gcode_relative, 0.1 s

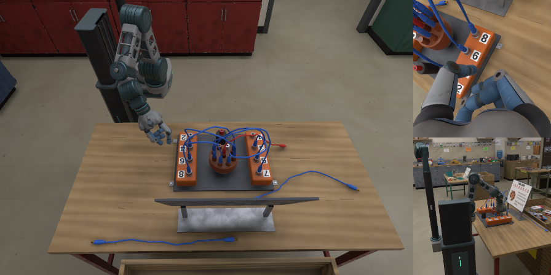R 225 -493 161, 42 -29 -86, -85 21 -49, 27, tips 0 -26 158, -15 0 129, 0 20 157, 23 0 97. Base. Camera 446 -1120 990, -3 62 -78, 100 5 0

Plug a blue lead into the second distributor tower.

G91 G1 X0.0 Y0.0 Z0.0 A0.0 B0.0 C0.0 S27.0
M100 (base) 8.8 -0.1 -2.2
